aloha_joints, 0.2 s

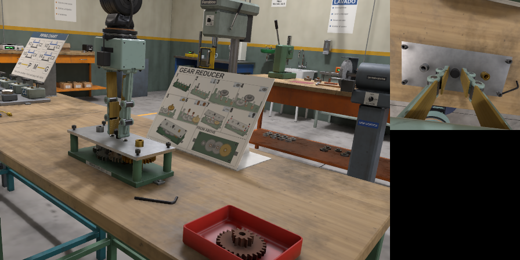R joints 10 25 124 0 31 -10, 620 -103 113, 0 0 -100, 0 -100 0, 35. Torso joints 81. Base. Camera 37 -883 356, 74 63 -24, 66 -75 7
[0.174, 0.437, 2.158, 0.004, 0.547, -0.180, 0.20, 0.081, 0.000, 0.000, 0.000]

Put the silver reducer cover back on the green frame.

[0.174, 0.438, 2.158, 0.004, 0.547, -0.180, 0.22, 0.081, 0.000, 0.000, 0.000]
